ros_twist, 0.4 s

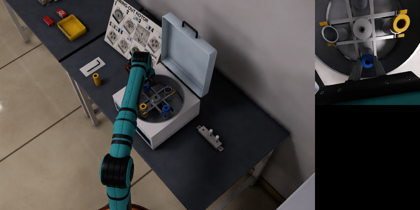R 237 729 153, 1 0 -100, -76 -64 -1, 32. Base. Camera 286 -316 1709, 0 51 -86, 99 -9 -5

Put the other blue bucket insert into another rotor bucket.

twist: {linear: {x: 0.000, y: 0.001, z: 0.000}, angular: {x: 0.00, y: 0.00, z: 0.00}}
gripper: {position: 0.047}
cmd_vel: {linear: {x: 0.000, y: 0.000}, angular: {z: 0.000}}
